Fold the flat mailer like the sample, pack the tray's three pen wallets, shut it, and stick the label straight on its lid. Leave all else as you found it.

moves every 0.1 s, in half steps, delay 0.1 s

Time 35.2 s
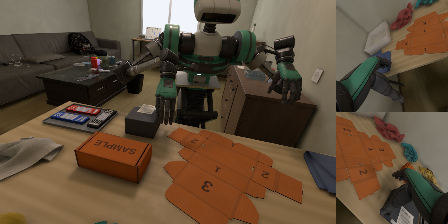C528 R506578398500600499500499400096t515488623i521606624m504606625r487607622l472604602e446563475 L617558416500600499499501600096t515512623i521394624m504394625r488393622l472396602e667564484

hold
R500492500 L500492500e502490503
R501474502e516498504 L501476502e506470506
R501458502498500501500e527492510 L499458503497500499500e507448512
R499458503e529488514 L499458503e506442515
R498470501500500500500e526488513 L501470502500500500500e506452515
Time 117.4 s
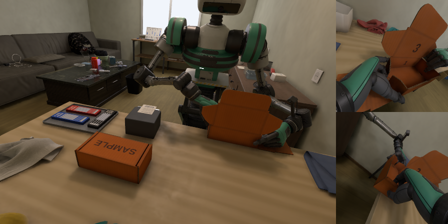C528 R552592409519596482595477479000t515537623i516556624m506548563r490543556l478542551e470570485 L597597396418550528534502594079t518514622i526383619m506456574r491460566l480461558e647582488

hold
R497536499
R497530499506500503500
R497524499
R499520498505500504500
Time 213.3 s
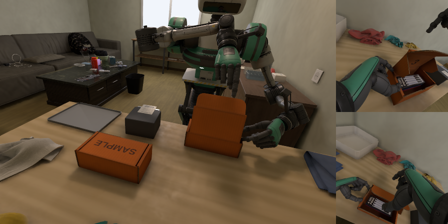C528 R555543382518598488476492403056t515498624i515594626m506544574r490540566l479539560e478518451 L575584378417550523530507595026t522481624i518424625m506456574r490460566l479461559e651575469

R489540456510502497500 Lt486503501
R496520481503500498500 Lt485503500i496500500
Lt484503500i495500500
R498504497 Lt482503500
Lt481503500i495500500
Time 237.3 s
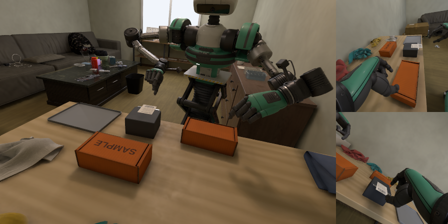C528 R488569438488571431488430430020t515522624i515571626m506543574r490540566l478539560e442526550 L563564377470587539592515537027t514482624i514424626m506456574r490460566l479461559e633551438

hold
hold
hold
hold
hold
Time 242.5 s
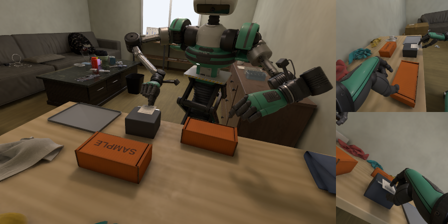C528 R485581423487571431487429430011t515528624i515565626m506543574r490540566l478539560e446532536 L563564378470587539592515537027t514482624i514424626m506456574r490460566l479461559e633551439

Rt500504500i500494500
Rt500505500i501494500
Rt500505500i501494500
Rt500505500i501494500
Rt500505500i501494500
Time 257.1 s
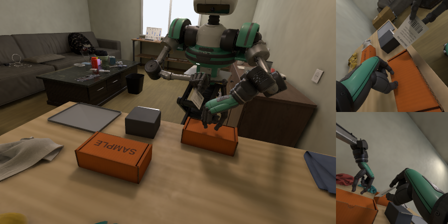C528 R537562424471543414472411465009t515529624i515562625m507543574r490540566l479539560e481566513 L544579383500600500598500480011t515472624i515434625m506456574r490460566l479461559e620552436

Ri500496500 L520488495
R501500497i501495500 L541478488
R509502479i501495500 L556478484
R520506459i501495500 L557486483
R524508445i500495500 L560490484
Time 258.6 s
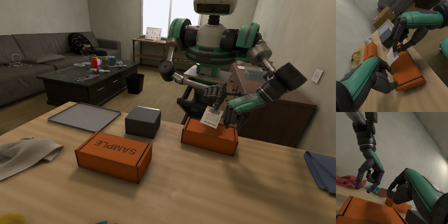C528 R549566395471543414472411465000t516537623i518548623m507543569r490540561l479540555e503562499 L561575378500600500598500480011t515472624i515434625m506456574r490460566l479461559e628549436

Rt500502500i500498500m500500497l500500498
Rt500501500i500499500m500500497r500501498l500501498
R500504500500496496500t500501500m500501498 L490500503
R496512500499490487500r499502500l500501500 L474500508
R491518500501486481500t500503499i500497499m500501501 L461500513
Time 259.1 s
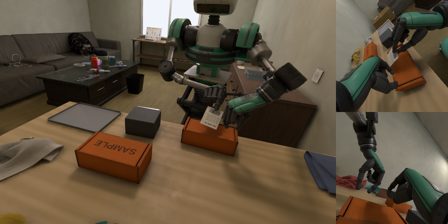C528 R549566395472543414472411465000t515536623i517548624m507544565r490540558l479540552e502563499 L561575378500600500598500480011t515472624i515434625m506456574r490460566l479461559e628549436

R488520500500484479500l500500501 L459500512
R493520499500488484500m500500501 L463500512
R497522499500494491500e490502503 L465502511
R502524503e498502501 L466504510
R502524508 L468504509
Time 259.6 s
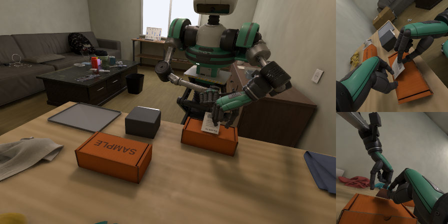C528 R548572395488546412463415461000t515536623i517548624m507545566r490542558l478541553e498564502 L551575381500600500598500480011t515472624i515434625m506456574r490460566l479461559e623550436

R503526510 L471510510
R501524511 L475520509
R502518508 L482530508
R500510504 L490532503
L498530501
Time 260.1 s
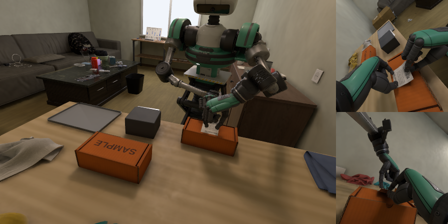C528 R548578397488545412463415462000t515536623i517548624m507545566r490542559l478541553e498566504 L544579383500600500598500480011t515472624i515434625m506456574r490460566l479461559e620552436

L502526499
L503520501
hold
Rt501505499i501496499m500500499 L502520499i499500500
Rt501506498i501494498m500500498r500501499l500500499
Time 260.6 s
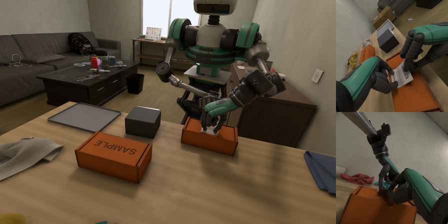C528 R548578397488545412463415462000t515536623i517548624m507545566r490542559l478541553e499566504 L544582383499600499598501480011t515472624i515435625m506456574r490460566l479461559e620553437

Rt501503499i501497499
Rt500504499m499500500 L502518499
Rt501505499i501496499m500500501 L502504499
Rt501504499i500497499l501500501 L504488502t500499500i499499501
Rr500500501 L508480514
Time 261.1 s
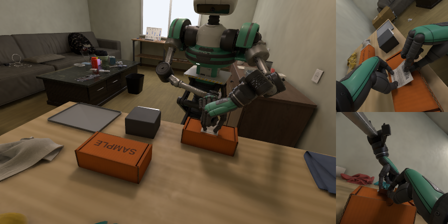C528 R548578397488545412463415462000t515536624i518548625m506545565r490542558l478541552e499566504 L544582383500600500598500480011t515472624i515435625m506456574r490460566l479461559e619553437

R499498498t501505499i501494498 L510480526
R499498498t501507499i501496499m500500501 L509498525i500501500
R500500496 L503512514i500501499
L500518504
L500518500
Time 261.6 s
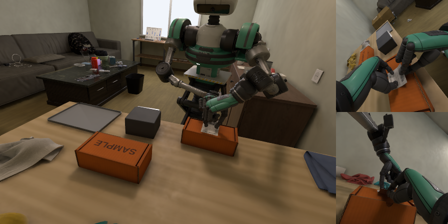C528 R548578397488545412463415462000t515536624i518547624m507545566r490542559l479541553e499566504 L546581387500600500598500480011t515471624i515434626m506456574r490460566l479461559e623555438

L500520500
L500522500t499501500
Rt502509497 L500522500
Rt502512496i500496498m500500499r500500499
Rt503514495i500496498m500500498l500500499 Lt499499500
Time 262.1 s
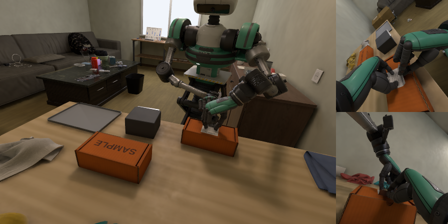C528 R548579396488546412463415461000t515533625i518546624m507545566r490542559l479541553e499566503 L546583387499600499598500480011t516472624i515436625m506456574r490460566l479461559e623555439

Rt503515495i500495498r500500498 Lt500495499i501503500m500500499r500500499
Rt504517495i501495498m500500498r500501498l500501498 Lt500490498i501508498m500500497r500500497l500500498
Rt502508498i501498499m500500499r500500499l500500499 Lt500487497i502510497l501500497
Rt500499500i501500500m500500501r500500501l500500501 Lt500490498i501509498m500500497r500500497
Rt500498500i500501500 Lt500496499i501503499m500500497r500500497l501499497
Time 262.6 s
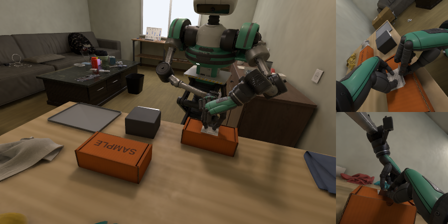C528 R548578396488545412463415462000t515534625i518545623m507545564r490543557l478542551e499566503 L545583387499600499598501480003t516466623i516440624m506456572r490460564l479461558e623555439

R500500500t500498500i499504501 Lt499509502i498491503m500500502r500500502l500500502
Rt501498500i499505502 Lt499511503m500501503r500499503l500501502
Rt501497500i498507503 Lt499513503i498490503
Rt501493499i497517503m500499504r500499503l501499502 Lt499513503i498489503m500500502r500500502l500500502
Rt501493499i497516502m500500506r500498503l501499504 Lt499514503i498488503
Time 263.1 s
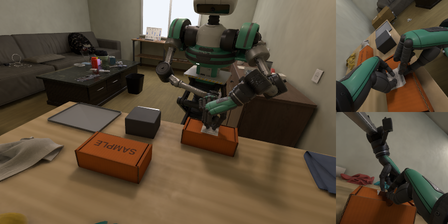C528 R548578397488545412463415462000t514530625i518546624m507545565r490542558l478541553e499566503 L545583387500600499598500480001t516466623i516442623m506457573r490459565l479461558e623555439

Rm500499507r500499503l500500503 L501502497500500500500t499514503i498487503
Rt502497500i499506500m500500505r500500502l500500503 Lt499514502i498486502
Rt503499500r500500502
Rm499500502r500500502 Li499492501
Rt503500500r500500502l500500501 Lt499501500i499495501
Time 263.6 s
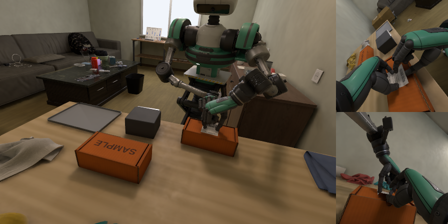C528 R548578397488545412463415461013t514524624i515561626m507544573r490541562l478540557e499566504 L545582387499600499598501480020t515479625i515432626m506457574r490460566l479461559e623555438

Rr500500502 Lt499499500i499496501
Rt503501501r500500502 L500510500t500493500i499497501
R501496497t503502501l501499501 L501520502502500499500t500492499i499498500
Rr500499501 L502526503502500496500t501491499i499499500
Rr500499501 L501528502t501490499
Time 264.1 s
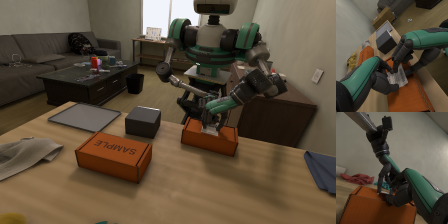C528 R548578396488545412463415462013t514525624i515561626m506544574r490541565l478540558e499566503 L546582387499600499598501480021t514479626i514431626m506457574r490460566l479461559e623555439

R501500497t503502500l500499501 Lt502490498i500502500
Lt502488498
Rt501502500 Lt502487498i500503500
Rt498502500 Lt503486498i501504500
Rt498503500 L499528503t503485497i501506500
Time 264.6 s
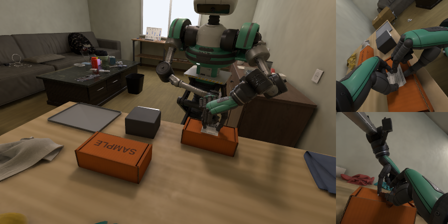C528 R549577396488545412463415462011t517527625i515561626m506544574r490540566l478539560e499566503 L546582387499600499598501480020t514478625i514430626m506457574r490460566l479461559e623555438

Rt498504500 Lt504484496
R494504494 Lt504483496i501507499
Lt500501500i501505499
Lt498507502
Lt498509503
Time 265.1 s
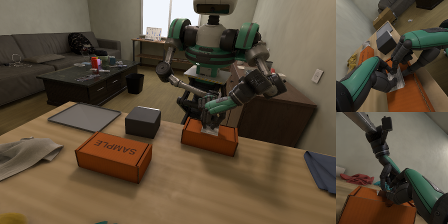C528 R548578396488545412463415462007t515531625i515561626m506544574r490540566l478539560e499566503 L545582387498600499598502480002t517463622i515434625m506457574r490460566l479461559e623556439

R501502497 Li501504500
hold
R503500501 Lt499504501
R505496509502500499500 Lt499505501
R509492520
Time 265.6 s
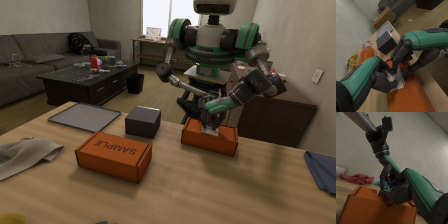C528 R548578396488545412463415462006t515531625i515561626m506544574r490540566l478539560e499566503 L545582387498600499598502480008t516469624i515434626m506457574r490460566l479461559e623556439

R512490533 Lt499506500
R511484547 Li501505499
R501476562 Lt499506501
R485464571e450504529 Lt499504501
R466454574e434498533
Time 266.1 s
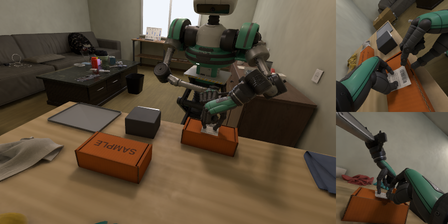C528 R550574406488546412463416461006t515531625i515561626m506544574r490540566l478539560e495569508 L545582387498600499598502480012t515472624i515434625m506457574r490460566l479461559e623556439

R449448568e424492536
R433448552e422488540
R434456533500500500500e433484536 Lt500504501
R460476514
R488492502
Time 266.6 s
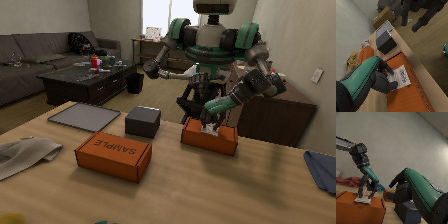C528 R537562423489546412463416461006t515531625i515561626m506544574r490540566l478539560e478566517 L545582388498600499598501480011t514472624i515435625m506457574r490460566l479461559e623555439

hold
hold
L507526501502500496500
Lt501504501
R502502496
R505502497
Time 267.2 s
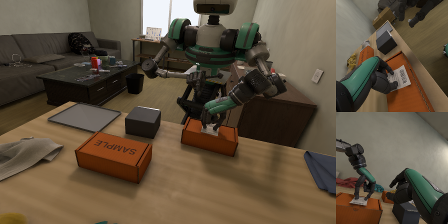C528 R536561423488546412463416461006t515531625i515561626m506544574r490540566l478539560e476566518 L545582388499600500598501480011t514472624i515435625m506457574r490460566l479461559e623555439

hold
hold
hold
L507510501
L510496506502502496500
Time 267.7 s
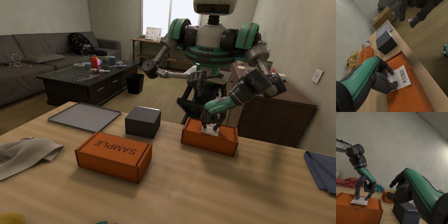C528 R536561423488546412463416461006t515531625i515561626m506544574r490540566l478539560e477566517 L545582388499600500598501480011t514472624i515435625m506457574r490460566l479461559e623555439

L514486524i501504500
L516480544t501500501i500499501
L513492543t500497500i499497501
L509510527i499496500
L502522512t499497499
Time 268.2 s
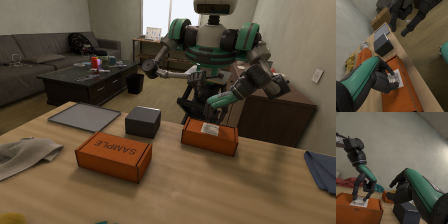C528 R536561423488546412463416461006t515531625i515561626m506544574r490540566l478539560e477566517 L548580395500600500598500480012t516474625i515437626m506457574r490460566l479461559e629556441

L501522502
L500520500
L500522500
hold
L502520499
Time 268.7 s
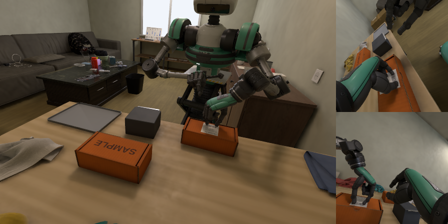C528 R536560423488546412463416461006t515531625i515561626m506544574r490540566l478539560e477566517 L548583396500600500598500480011t515472624i515436625m506457574r490460566l479461559e630558442

L502508499
L503492498i500498501
L510472497
L516458496
L513466499i500501500
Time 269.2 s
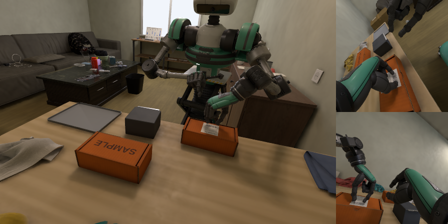C528 R536561423488546412463416461006t515531625i515561626m506544574r490540566l478539560e477566517 L550580395500600501598500480011t515472624i515434626m506457574r490460566l479461559e630557441

hold
hold
hold
hold
R484492509t500499500i500502500 L528476496t500502500i499498500
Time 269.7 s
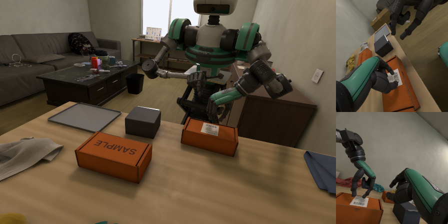C528 R536561423488546412463416461006t515531625i515561626m506544574r490540566l478539560e477566517 L551577395500600501598500480011t515472624i515435626m506457574r490460566l479461559e631556441

R469486518t500493500i499508500 L557452491t500508500i499492500
R462480522t500487500i499513500 L576444491498500501500t500513500i500487500
R462480522t500483500i499517500e463484524 L580454498t500517500i500483500
R462480522t500482500i500519500e463482524 L584462503t500516500i500484500
R461482520t500486500i500514500e464482525 L587464503
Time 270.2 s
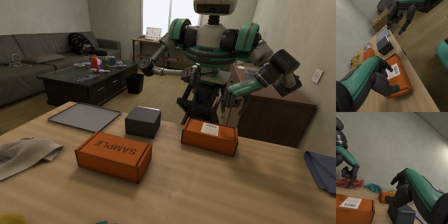C528 R528557427488546412463416461027t515518625i515576626m506544574r490540566l478539560e470564522 L566566394499600499598500480033t515486625i515420626m506457574r490460566l479461559e639552442

R461482520 L587470508
R465482520 L589476511
R478488515 L590484516
L583488517
L555494512
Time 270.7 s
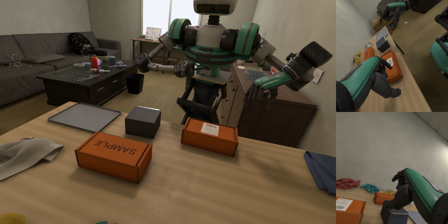C528 R521553432489546412463416461044t515506625i515587626m506544574r490540566l478539560e463560529 L589560396500600499598500480045t515494625i515412626m506457574r490460566l479461559e655546448

hold
hold
R497500499
hold
hold
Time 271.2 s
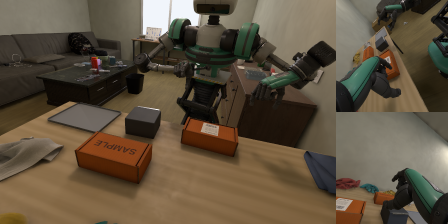C528 R521553432488546412463416461044t515506625i515587626m506544574r490540566l478539560e463560529 L593560397500600500598500479045t515494625i515412626m506457574r490460566l479461559e659544452

hold
R499498503
R500498504 L500500500
hold
hold
hold
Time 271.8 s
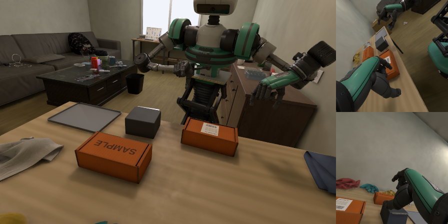C528 R521553432488546412463416461044t515506625i515587626m506544574r490540566l478539560e462560529 L594560397500600500598500479045t515494625i515412626m506457574r490460566l479461559e659544452

hold
hold
hold
hold
hold
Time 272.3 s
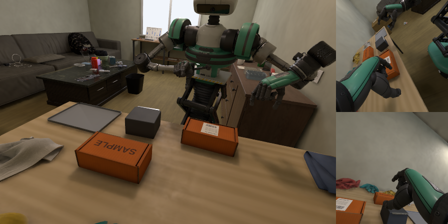C528 R521553432488546412463416461044t515506625i515587626m506544574r490540566l478539560e462560529 L594560397500600500598500479045t515494625i515412626m506457574r490460566l479461559e659544452

hold
hold
hold
hold
hold
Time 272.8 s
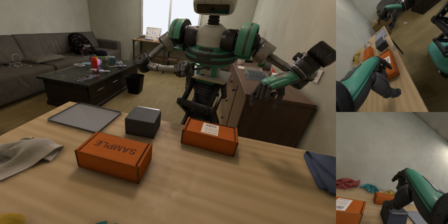C528 R521553432488546412463416461044t515506625i515587626m506544574r490540566l478539560e462560529 L594560397500600500598500479045t515494625i515412626m506457574r490460566l479461559e659544452

done
